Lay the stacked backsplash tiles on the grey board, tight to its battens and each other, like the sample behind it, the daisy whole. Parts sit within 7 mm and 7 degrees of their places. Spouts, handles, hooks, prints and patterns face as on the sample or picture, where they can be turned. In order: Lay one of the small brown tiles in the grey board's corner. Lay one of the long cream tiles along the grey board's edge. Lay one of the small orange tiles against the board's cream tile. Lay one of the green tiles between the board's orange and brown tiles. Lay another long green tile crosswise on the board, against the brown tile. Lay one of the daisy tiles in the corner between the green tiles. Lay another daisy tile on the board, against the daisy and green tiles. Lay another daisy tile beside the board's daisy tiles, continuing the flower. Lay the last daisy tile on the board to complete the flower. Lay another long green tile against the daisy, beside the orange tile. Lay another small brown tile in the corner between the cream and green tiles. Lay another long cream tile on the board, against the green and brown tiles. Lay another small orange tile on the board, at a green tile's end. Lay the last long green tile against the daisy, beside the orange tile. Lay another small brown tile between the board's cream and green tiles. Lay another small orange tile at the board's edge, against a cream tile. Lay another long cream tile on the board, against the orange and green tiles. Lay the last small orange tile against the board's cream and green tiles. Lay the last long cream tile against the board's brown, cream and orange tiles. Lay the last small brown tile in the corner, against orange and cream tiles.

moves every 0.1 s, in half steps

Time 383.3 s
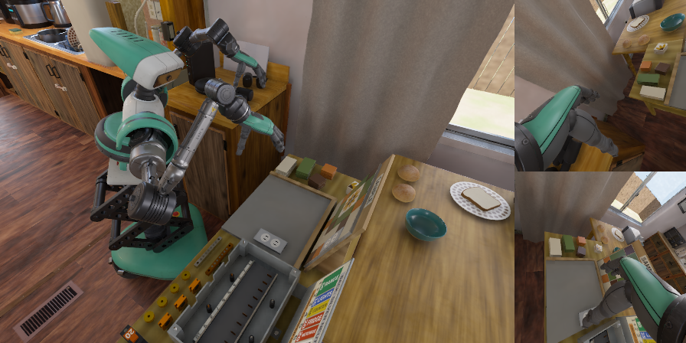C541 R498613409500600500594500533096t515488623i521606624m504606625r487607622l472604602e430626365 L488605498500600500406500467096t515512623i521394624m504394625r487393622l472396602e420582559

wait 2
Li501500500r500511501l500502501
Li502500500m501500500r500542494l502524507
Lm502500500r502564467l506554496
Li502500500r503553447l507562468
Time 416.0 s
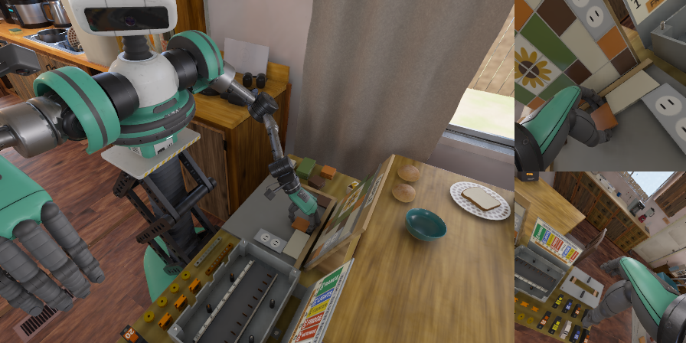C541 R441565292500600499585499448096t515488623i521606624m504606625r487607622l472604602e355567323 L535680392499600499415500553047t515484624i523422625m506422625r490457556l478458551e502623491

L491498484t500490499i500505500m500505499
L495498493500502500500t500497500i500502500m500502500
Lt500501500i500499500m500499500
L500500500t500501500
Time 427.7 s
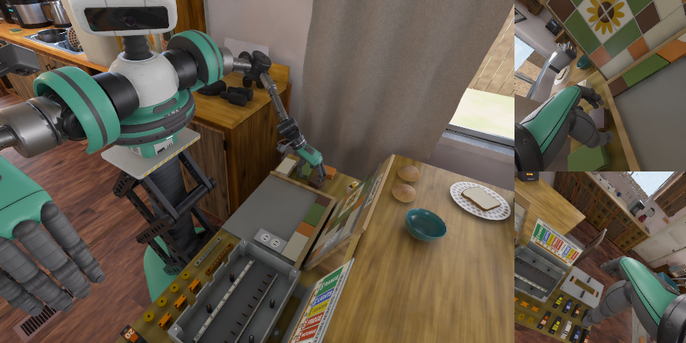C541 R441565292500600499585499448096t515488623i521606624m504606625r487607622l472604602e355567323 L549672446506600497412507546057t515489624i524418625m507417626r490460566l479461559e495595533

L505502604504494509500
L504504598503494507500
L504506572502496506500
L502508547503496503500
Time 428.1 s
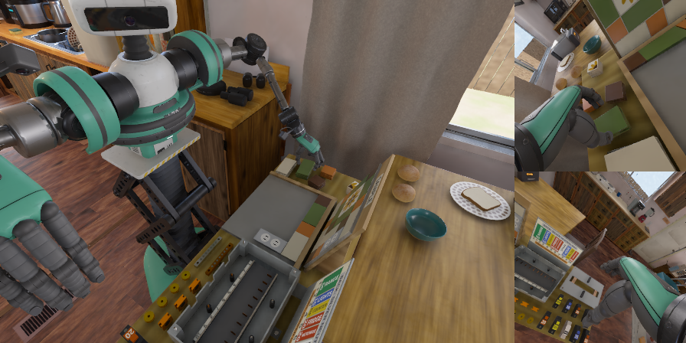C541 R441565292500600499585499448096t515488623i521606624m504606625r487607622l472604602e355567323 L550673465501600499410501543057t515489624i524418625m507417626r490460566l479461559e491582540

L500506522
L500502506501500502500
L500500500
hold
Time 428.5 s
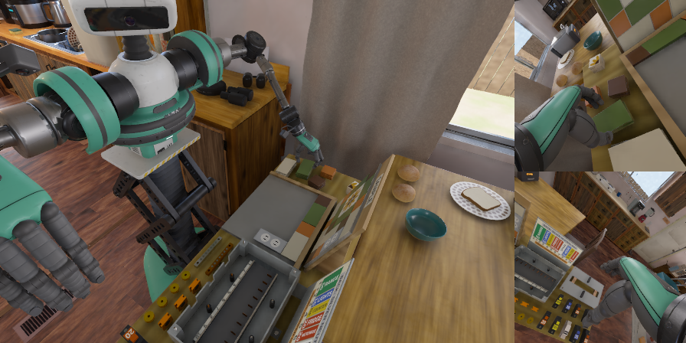C541 R441565292500600499585499448096t515488623i521606624m504606625r487607622l472604602e355567323 L550674468500600500409500542057t515489624i524418625m507417626r490460566l479461559e490581541

hold
L500510500
L500520500
L499526503500498500500
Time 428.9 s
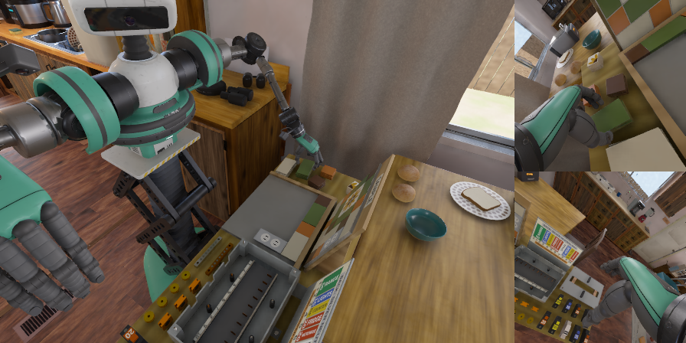C541 R441565292500600499585499448096t515488623i521606624m504606625r487607622l472604602e355567323 L550677468500600500409500542057t515489624i524418625m507417626r490460566l479461559e490583541

L501524502t500497500i500503500m500503500
L500516500t500495500i500505500m500505500
L500508500t500495500i500505500m500505500
Lt500495500i500505500m500506500
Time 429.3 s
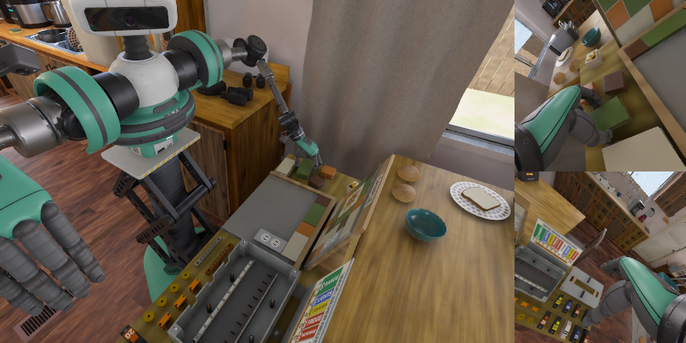C541 R441565292500600499585499448096t515488623i521606624m504606625r487607622l472604602e355567323 L550680468500600500409500542049t515486624i524422625m507422626r490460566l479461559e491585540

Lt500499500i500501500m500501500
Lt500494500i500502500m499503499r500500499
Lt501489498i499504499m499504498r500500497l500500497
L499498498500502500500t501486498i499506499m500506498
L500488494500506500500r500500497
L498474486500516500500i500507500m500507499r500500497l501499498
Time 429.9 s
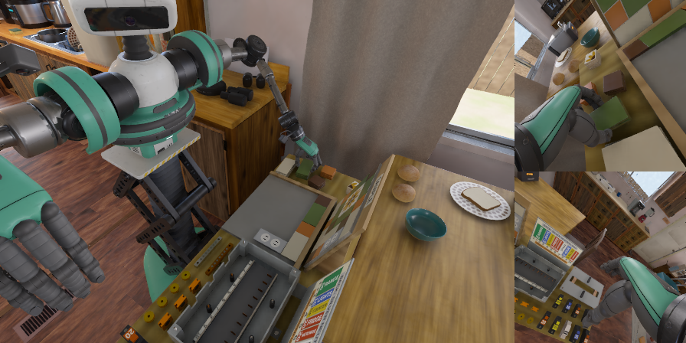C541 R441565292500600499585499448096t515488623i521606624m504606625r487607622l472604602e355567323 L550679468500600500410500543047t515484624i523422625m506422625r490460563l479460557e491584540

L494470470500536500500l501499498
L487476453500558500500i500507499r500500497l501499498
L483486444501568502500r500500497l500500498
L487492443500570500500
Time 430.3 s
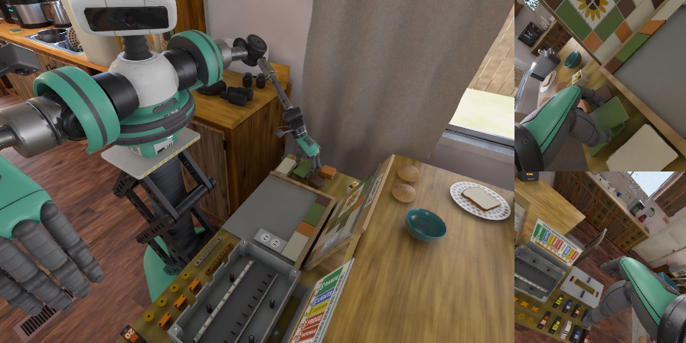C541 R441565292500600499585499447096t515488623i521606624m504606625r487607622l472604602e355567323 L548674459500600500430499572047t515484624i524423625m506422625r490460560l479459554e492585539

L486496441500572500500t500487498r500499497l500500498
L486498441500572500500
L483498440498574501500
L482498438498574501500r499499499l500499499e531546454
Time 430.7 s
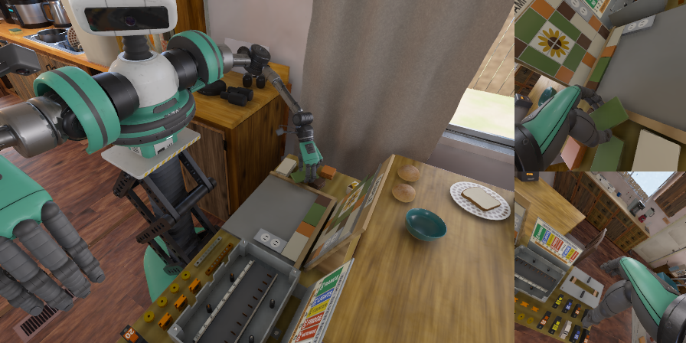C541 R441565292500600499585499448096t515488623i521606624m504606625r487607622l472604602e355567323 L545674447500600501474499597047t515484624i524423625m506422625r491459557l479459552e496593534

L482498438498574501500e533546445
L483500440500574500500
L483502440500574500500r500498499
L484506442500570500500
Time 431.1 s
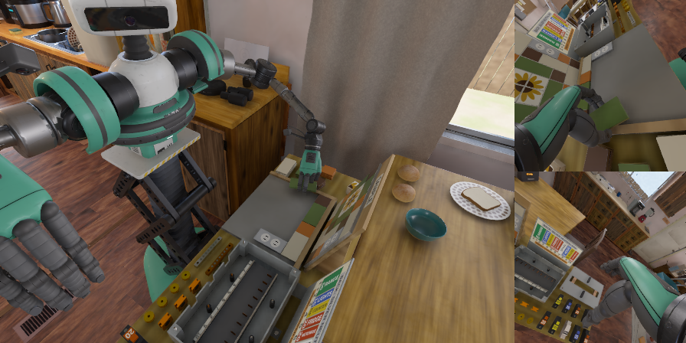C541 R441565292500600499585499448096t515488623i521606624m504606625r487607622l472604602e355567323 L542674434500600500526500596047t515484624i524423625m506422625r490458556l478458551e503603521

L488510455500556500500
L492514471500536500500
L496510486500518500500
hold
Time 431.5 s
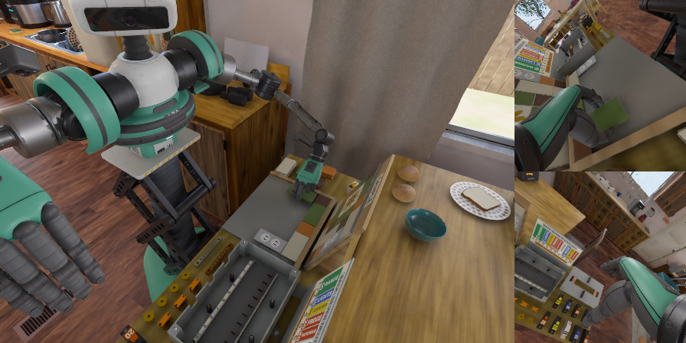C541 R441565292500600499585499448096t515488623i521606624m504606625r487607622l472604602e355567323 L540677427500600500553500585047t515484624i524423625m506422625r490457556l478458551e506608510

hold
hold
hold
L501504502
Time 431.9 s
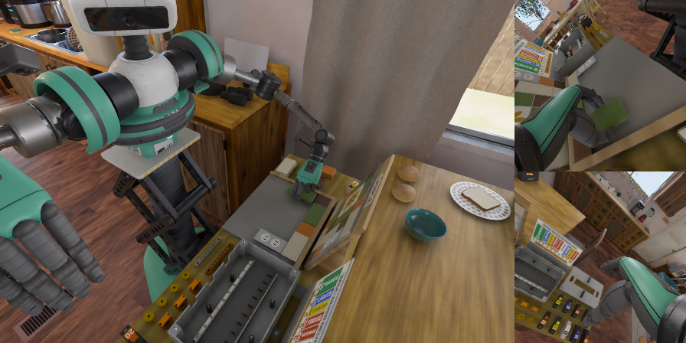C541 R441565292500600499585499448096t515488623i521606624m504606625r487607622l472604602e355567323 L540677427500600500553500585047t515484624i524423625m506422625r490457556l478458551e506608510

L502508504498498501500
L502512504
L501514502t501490499i499505500m500505499
L501512497t500497500i500502500m500502500
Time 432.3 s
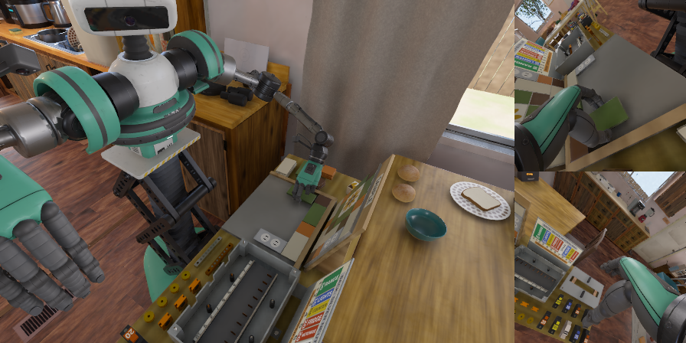C541 R441565292500600499585499448096t515488623i521606624m504606625r487607622l472604602e355567323 L540680428500600499553501585047t515484624i524422625m506422625r490457556l478458551e506609510

L505506496t500501500i500499500m500499500
Lt500501500i500499500m500499500
Lt500501500i500498500m500498500
L500500500t500502500i500498500m500498500
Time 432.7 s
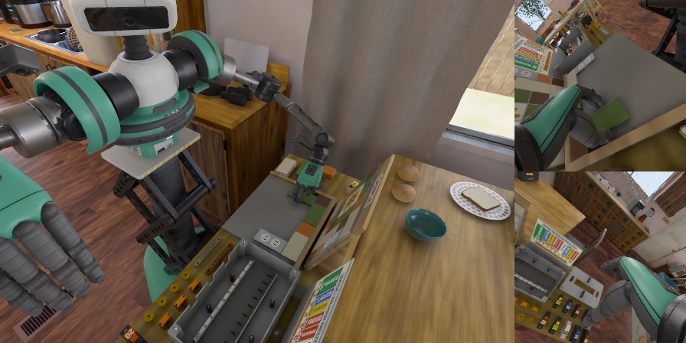C541 R441565292500600499585499448096t515488623i521606624m504606625r487607622l472604602e355567323 L541680427500600499553501585051t515487624i524421625m506420626r490457556l478458551e506610508

L500498500501500497500
L499494498512500493500t500501500r500501501l500501501
L499490498523500488500r500501502l500501504
L502490499522500486500r500502506l500501503
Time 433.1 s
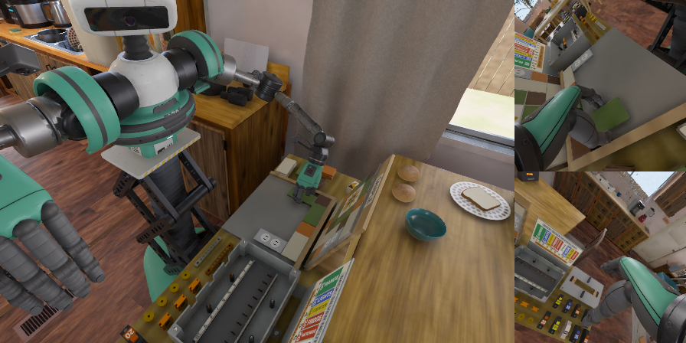C541 R441565292500600499585499447096t515488623i521606624m504606625r487607622l472604602e355567323 L541679427506599509553489584054t515488624i524420625m506419626r490458557l478459553e507609508

L505492507517500489500r500501504l501502503
L511496517510500493500l501502503
L516498523r500500502
L516500522
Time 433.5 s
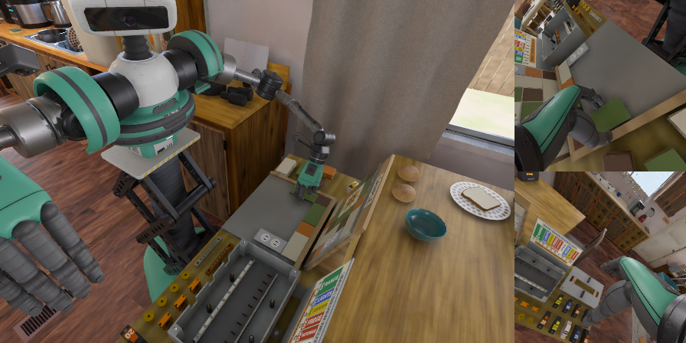C541 R441565292500600499585499448096t515488623i521606624m504606625r487607622l472604602e355567323 L544678431510598515552482584054t515488624i524419625m506419626r490459562l479462557e508607508

L511500515r500500502l500500501
Lr500500502
Ll500499501
Lm500502499
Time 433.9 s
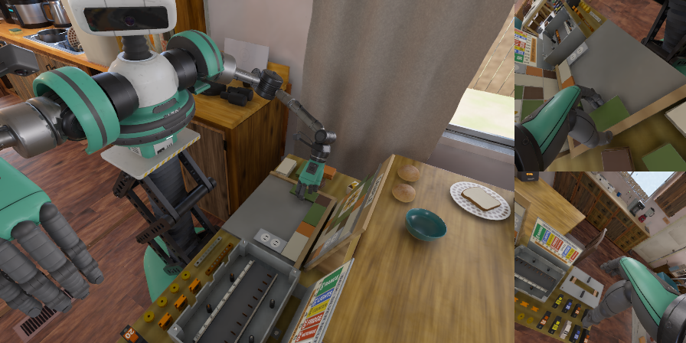C541 R441565292500600499585499447096t515488623i521606624m504606625r487607622l472604602e355567323 L544678432509598515552482584056t515488624i524417625m507417625r490459564l478461558e508607508

Lr500501501
Lm500503499
L497500499i499503500
L494498492
L494490492i499503500m499503500e504492500
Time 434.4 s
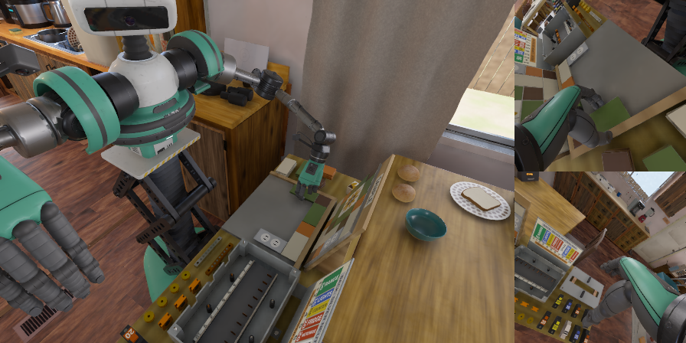C541 R441565292500600499585499448096t515488623i521606624m504606625r487607622l472604602e355567323 L544678431510598515552482584053t515488624i523420625m507420625r490460565l478461558e508607508

L498480496500498500500
L512470502498488501500i500499500m500499500l500500501
L526466506496476502500t500501500i501497500m500497500r500500501
L549470514494458502500
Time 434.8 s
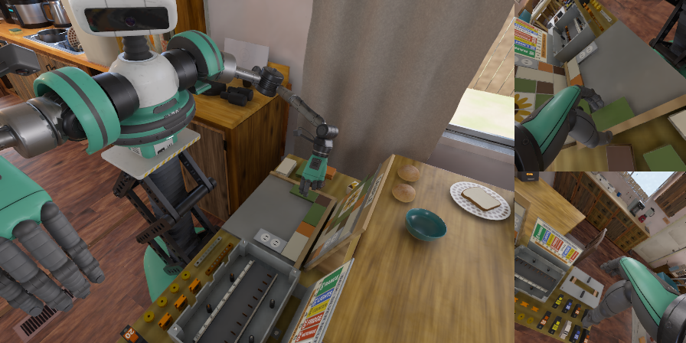C541 R441565292500600499585499448096t515488623i521606624m504606625r487607622l472604602e355567323 L547672431507599515542484589055t515488624i524419625m506418625r490460565l478461559e508604510

L567480520493442503500
L577490522490434502500
L579496523489432500500
L579498523490430498500
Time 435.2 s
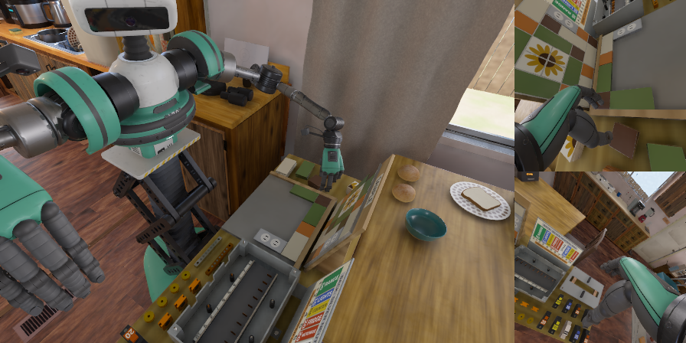C541 R441565292500600499585499448096t515488623i521606624m504606625r487607622l472604602e355567323 L563670436499600509497490599056t515489624i524418625m506417625r490460566l478461559e507603513

L580498520490430498500
L589500515491432495500e504494494
L596500505491434495500
L599500493493444494500
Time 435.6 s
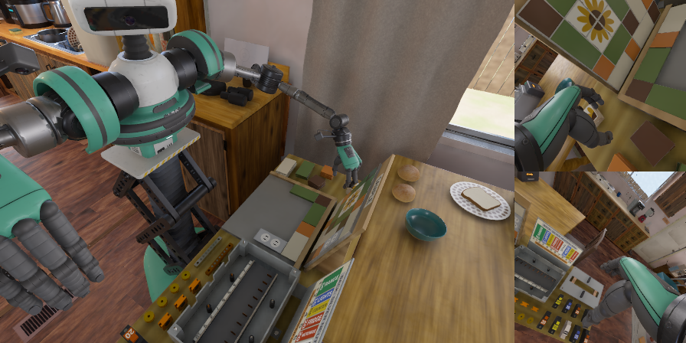C541 R441565292500600499585499448096t515488623i521606624m504606625r487607622l472604602e355567323 L581670438498600502451497587056t515489624i524417625m506417625r490460566l478461559e508603512

L594504486496454495500
L574506484498470494500
L545510488498482496500
L519508494
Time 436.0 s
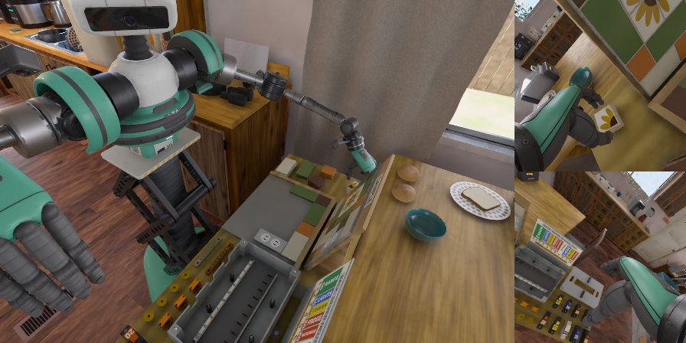C541 R441565292500600499585499448096t515488623i521606624m504606625r487607622l472604602e355567323 L594672436499600500434500575056t515489624i524417625m506417625r490460566l478461559e511605500

hold
hold
hold
hold
L502508499
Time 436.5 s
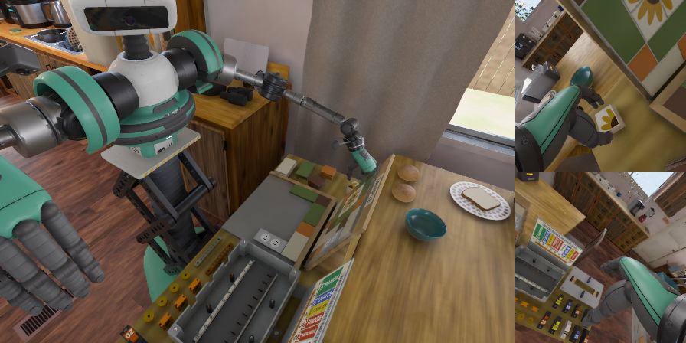C541 R441565292500600499585499448096t515488623i521606624m504606625r487607622l472604602e355567323 L595672436500600500434500575056t515489624i524417625m506417625r490460566l478461559e512605500

L502518499500498500500
L500524500
L500522500t500497500i500503500m500502500
L501516502t500495500i500505500m500505500
